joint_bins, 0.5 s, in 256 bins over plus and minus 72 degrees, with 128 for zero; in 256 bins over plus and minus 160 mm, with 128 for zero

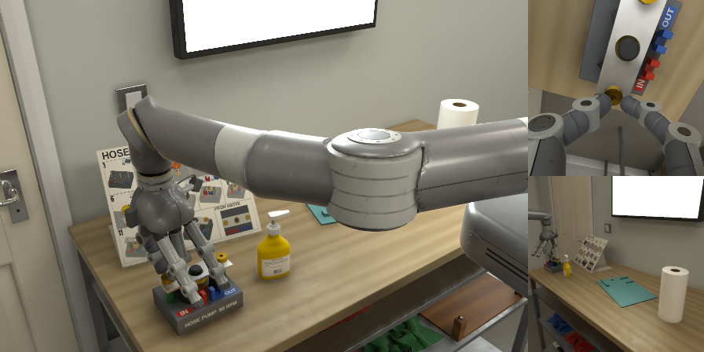R joints -90 88 -84 71 54 102 145, 452 557 957, 0 0 -100, -92 -39 0, 9, tips 0 -17 176, 30 119 162, 0 15 178, -30 118 163. Torso joints 873. Base. Camera -307 716 1535, 80 -38 -46, -44 -90 -1

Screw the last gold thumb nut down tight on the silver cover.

131 116 145 128 118 112 34 18 128 128 128 128 130 127 128 128 128 128 128 128 128 128 128 128
